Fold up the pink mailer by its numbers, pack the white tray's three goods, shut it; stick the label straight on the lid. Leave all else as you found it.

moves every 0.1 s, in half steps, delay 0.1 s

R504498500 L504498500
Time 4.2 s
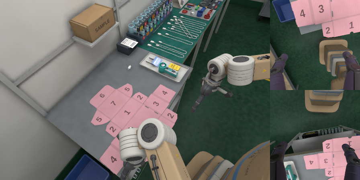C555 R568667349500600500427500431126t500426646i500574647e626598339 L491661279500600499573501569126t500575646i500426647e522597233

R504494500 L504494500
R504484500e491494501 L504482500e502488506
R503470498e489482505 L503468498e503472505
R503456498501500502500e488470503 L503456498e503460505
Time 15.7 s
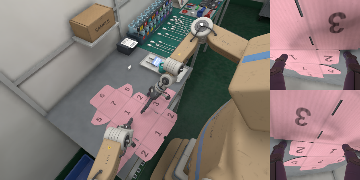C555 R501707372450587497472480406126t500424646i500574647e568614408 L468707332481586548426520436126t500576646i500426647e465626249

R525500480495500496500 L539498486497504492500
R530500484494502495500t500505502 L541498482497502492500t500496502
R531500486 L543498481497500492500
R531500486494500495500t500505502 L544498480495502493500t500495502e501494504
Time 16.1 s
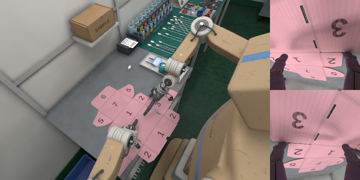C555 R506706369453588494473479406126t500424645i500574647e568613408 L475706329485587546425521437126t500576646i500426647e465626249

R533500487494500495500 L544498480494502492500e501494504
R531500489494502495500 L541498482496502491500e502498503
R527502489 L536500485497502492500t500496501e502502503
R518502490t500503501 L525500490e498498501
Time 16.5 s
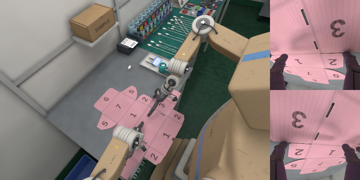C555 R511706367455589493473479406126t500426646i500574647e569613409 L483706325490589544425522438126t500575646i500426647e465625250

R511502495 Le501502502
R508502497496502498500
hold
R505496497t500503501 L501494497
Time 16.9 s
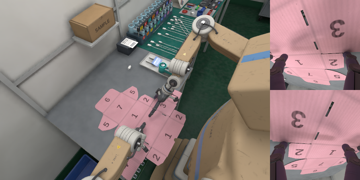C555 R512706366456589493472479406126t500426646i500574647e570612409 L485706325490590543424522438126t500575646i500426647e465624251

R507470496493502500500 L488466493506498491500t500495502
R509444492487504502500e527466515 L473436489514494481500
R517442472473506504500t500499500 L457438483525492469500t500501500
R524460447462508504500t500497499 L447458478533490460500t500503499
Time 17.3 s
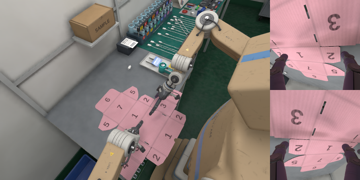C555 R514699365455588488471472408126t500428647i500574647e572609410 L481698324497587549429533438126t500571647i500426647e464622243

R530472434456510506500 L441470477538490457500t500504499
R532474433454510507500 L441472477540488456500
R531476435454510507500 L444474478538488457500
R532476433453508505500 L444474478538488457500
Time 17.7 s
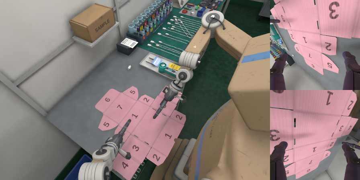C555 R519693351450579465466444424126t500426646i500574647e582613417 L469691319518569571450568446126t500575646i500426647e466627219

R533476431454508507500e540554516 L445474479538490457500
R532478433454510507500 L446478481540490456500
R531484435456510506500 L455490487542492459500
R528496442458508506500 L463504491546494461500
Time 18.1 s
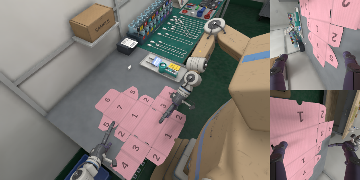C555 R525688337444564447465424445126t500426646i500574647e590624421 L458686316528543586475590463126t500575646i500426647e470634210

R520518462473504506500 L475520502551496468500
R510536483488502503500 L487534506549498476500
R504534495 L499530506533498485500
R504524499
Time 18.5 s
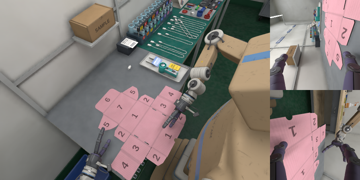C555 R528692328440550438465414464126t500426646i500574647e596639420 L452690316531501595499600499126t500575646i500426647e474652217

R504518499
R504518499
R502518499
R502516499
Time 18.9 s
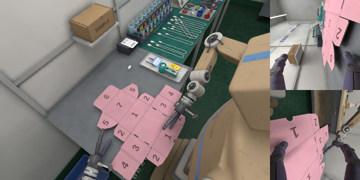C555 R528697328440550438465414464126t500427646i500574647e597643419 L452691316531498595501600502126t500575646i500426647e476656219

R503512501t500498499
R501510502
hold
hold
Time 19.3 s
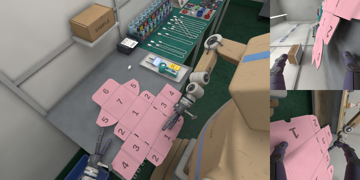C555 R528700329440550438465414464126t500426646i500574647e597645419 L452691316531498595501600501126t500575646i500426647e476656219

Rt500498499
hold
Rt500497499 L506498505
L519498528
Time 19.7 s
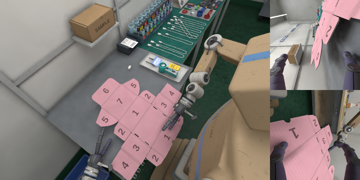C555 R528700328440550438465414464126t500426646i500574647e597645419 L452691316531498595501600501126t500575646i500426647e476656219

L536496553
L542496566
L543496567501500502500
L543496567
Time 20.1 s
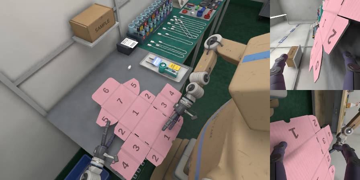C555 R528700329440550438465413464126t500425646i500574647e597645419 L459691327531498595501600502126t500575646i500426647e476657222

R502494499t500499500 L540498562
R497472502e490476507 L528498537
R487448509e483454511
R469444521t500501500
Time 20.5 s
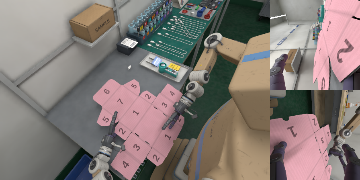C555 R528696329440550438465413464126t500424646i500574647e597644419 L465691338531498595500600502126t500575646i500426647e476660228

R452454533
R437474543 L502496499
R432490546 Lt500499499
R450512534
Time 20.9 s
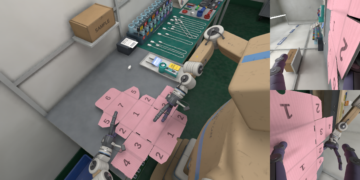C555 R516689337440550438465413464126t500425646i500574647e593634421 L465691338531498595501600502126t500575646i500426647e476660228

R472526519
R492532506e490516492
R501530502e493516493 L504494499
R502522499e498514497 L504482499497504499500t500500501
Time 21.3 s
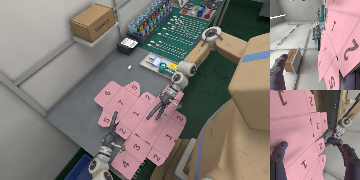C555 R511693341440550438465414464126t500428647i500574647e591635420 L465691337531498595500600502126t500575645i500426647e476660228

Re498512497 L504468495496510501500
R499510496t500493498 L507460488502512499500t500497502
R499512496497500502500t500491497 L512458482509512496500t500495502
Rt500489497 L518460476513514494500
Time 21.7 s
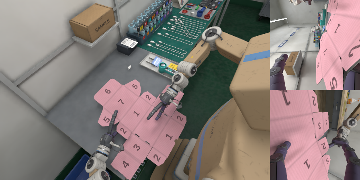C555 R511694341440552439464414463124t500433648i500574647e590635420 L466685336537497593501600502126t500578645i500426647e474657227

Rt500486496 L521464474514514493500t500494503
Rt500485495 L527468472513514494500t500494503
R498512494t500484493 L531470474508514494500
Rt500483492 L534474475505514497500t500493503
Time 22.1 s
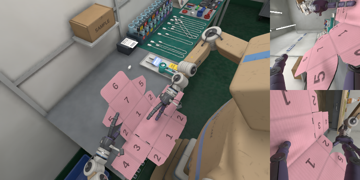C555 R511694341441552439464414463125t500432649i500574647e590635420 L471678330545488588505599511126t500577645i500426647e474656225

Rt500483492 L536480475503514498500
Rt500483492 L536488478t500494502e496488483
Rt500484492 L536492478499506498500e498488479
Rt500484492 L533496480
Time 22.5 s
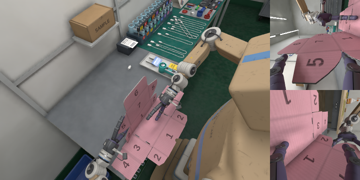C555 R510694341440551438464414463126t500428647i500574647e590635419 L478675326551486585507599512126t500572647i500426647e474654220

Rt500483492 L525498483t500499500
L515498490
Rt500483492 Lt500501499
L503498501
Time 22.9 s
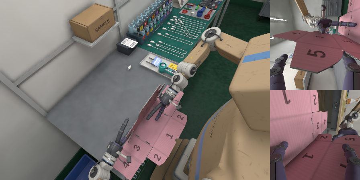C555 R510694340440551438465414464126t500427646i500574647e590635419 L482675323552486584507599512126t500571647i500426647e475653216

Rt500483492 Lt500502499
L500498500t500502499
Rt500482492 L487498509t500503499
L470498520t500503499
Rt500482491 L460504527500494500500t500503499
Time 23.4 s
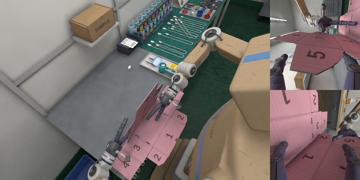C555 R510694340440550438465414464126t500427647i500574647e590635419 L480674324553486584507599512126t500572646i500426647e475654218

L460510530500488500500t500503499
L464516529496486501500
Rt500481489 L464518522492486503500
L458512488491488504500
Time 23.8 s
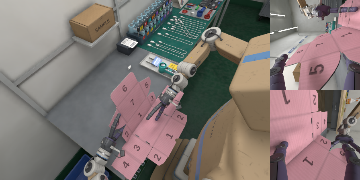C555 R510694340440550438465414464126t500427647i500574647e590635419 L471677330546487588506599511126t500575646i500426647e474656224

L452502448491492504500
Rt500481490 L448498427489494505500
Rt500481490 L453498423489496505500t500499501
L475498418489496505500
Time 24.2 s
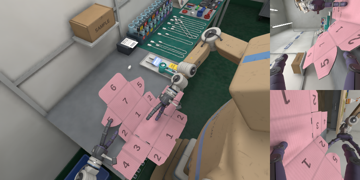C555 R510694340440550438465414464126t500426646i500574647e590635419 L460679320542495591502600504126t500576645i500426647e473652219

L506496416491494504500
Rt500481491 L540496417493492505500
L562498421495490503500
L580500429498490501500
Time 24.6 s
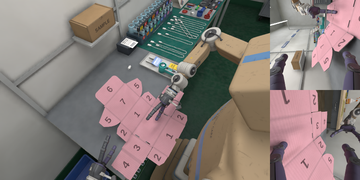C555 R510694340440550438465414464126t500426645i500574647e590635419 L461679304537502593499600498126t500575646i500426647e477645203

L585502437500492500500e537460434
L590506444500494500500
L592508447500494500500
L593510449500494500500
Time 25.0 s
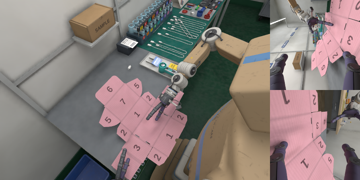C555 R510694340440550438465414464126t500426647i500574647e590635419 L481681288530504595499600497126t500575646i500426647e486636187

Rt500481489 L593512451500494500500
L592522457502494499500
L585534469502494499500
L575550483500496500500
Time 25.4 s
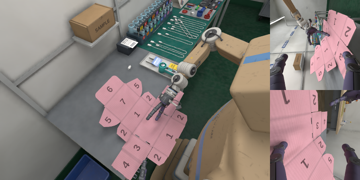C555 R510694340440550438465414464126t500426646i500574647e590635419 L500685278524503597500600497126t500575646i500426647e492631180

L565560499500496500500
L562558523
L556542544
L551524564498502501500
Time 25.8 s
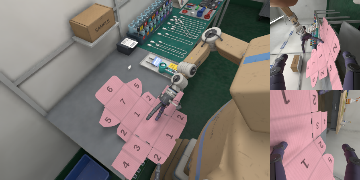C555 R510694340440550438465414464126t500426645i500574647e590636419 L513697280521503598500600497126t500575646i500426647e493641182

L547504577498504501500
L546496582
Rt500481491 L541490574498504501500
L525472551
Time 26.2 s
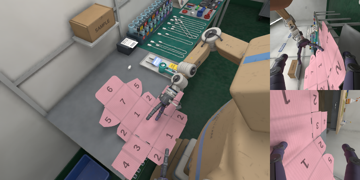C555 R510694340440550438465413464126t500426646i500574647e590636419 L523698296523503597499600497126t500575646i500426647e493654189

Rt500482491 L507452524500504500500t500499500
L495446511500504500500e482470498
L491446508500506500500
Rt500481490 L488448511t500497501
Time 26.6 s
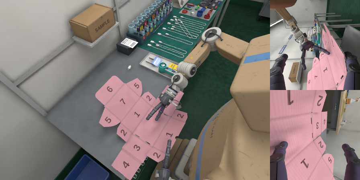C555 R510694340440550438465414464126t500426647i500574647e590635419 L524690301526504597499600497126t500577645i500426647e491654191

L483450514500504500500
L478454517500504500500t500495502
Rt500481489 L470460520501504502500
L465466524501504502500t500494502
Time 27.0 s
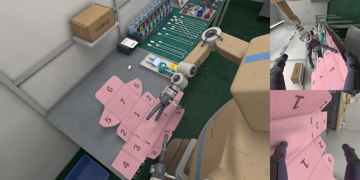C555 R510694340440550438465414464126t500426647i500574647e590635419 L520680304529504596499600496126t500577645i500426647e488648190

L462472526500504500500
L460478527500504500500t500493503
Rt500480489 L460486530501504502500
L460494530501504502500
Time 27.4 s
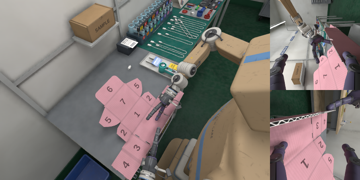C555 R510694340440550438465414464126t500426646i500574647e590635419 L512675309532504595500600496126t500574646i500426647e484645192

L464502525
L498508494t500498501
L535512459501496502500t500499500
L549512437t500502499
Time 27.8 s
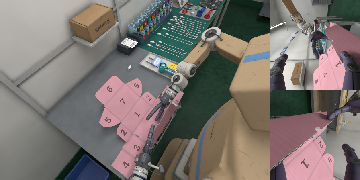C555 R510694340440550438465414464126t500426646i500574647e590635419 L508676311533503594500600497126t500569648i500426647e483646195

L540510427501496502500t500504499
L509506414t500504499
L481502404500500500500t500503499
L459502404495500493500
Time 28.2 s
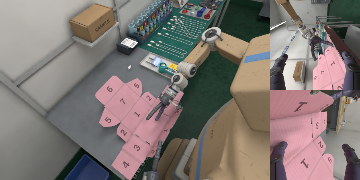C555 R510694340440550438465413464126t500425646i500574647e590635419 L513678294531503595499600497126t500574647i500426647e489639185

L452506412487500485500
L446512445475502466500
L444520482460502448500
L445524508453500438500
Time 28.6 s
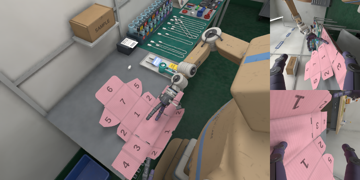C555 R510694340440550438465413464126t500425646i500574647e590635419 L502681279532511594516597483126t500575646i500426647e493626178

L447524519450498437500
L450524522451500439500
L450526522450500437500
L451526524451500439500e456534549
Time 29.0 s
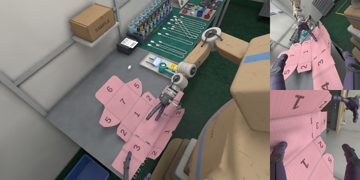C555 R510694340440550438465414464126t500425646i500574647e590635419 L491687282542526587556568453126t500575646i500426647e489629182

L449528528450500437500e447538568
L448536538450504440500
L453544551454506447500
Rt500481490 L466550571468512464500
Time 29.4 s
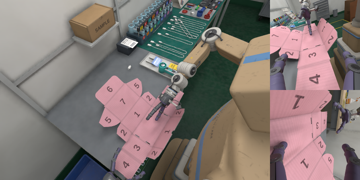C555 R510694340440550438465414464126t500425646i500574647e590635419 L480695289557533575574517435126t500575646i500426647e478637196

L482552580483516482500
L492534556492512496500
L501512519
hold
